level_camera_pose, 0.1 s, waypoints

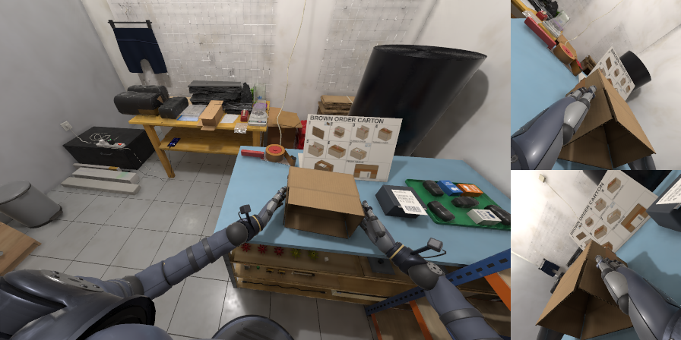R 316 520 312, -93 2 36, 36 12 93, 32, tips 56 104 74, 27 145 96, 4 158 96, -17 148 94, -40 122 85. L 141 520 350, 100 3 -6, -6 -11 -99, 33, tips 56 -104 74, 27 -146 94, 4 -157 97, -17 -146 97, -40 -122 85. Base. Head 17 43. Camera 1400, 0 68 73, 100 0 0
R579630328407502536536512593032t500500500i500500500m500500500r500500500l500500500 L535630338600503494494489401033t500500500i500500500m500500500r500500500l500500500 B500500500 E500500

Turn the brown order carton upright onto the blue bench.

R576617330405503531530530590017t500500501i501498500m500493508r499495506 L538618338599503489490470405018i499505506m501509510r498502499l500499500
